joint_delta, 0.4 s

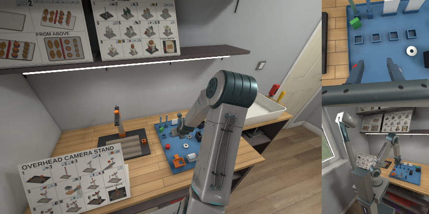R joints 42 29 22 129 -3 -3 -20, 524 -150 120, 48 -1 -87, -2 -100 1, 50. Torso joints 608. Base. Camera 7 124 775, 77 -24 -59, -30 -96 0

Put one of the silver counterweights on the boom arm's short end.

R623596518500422440447500 B500500500
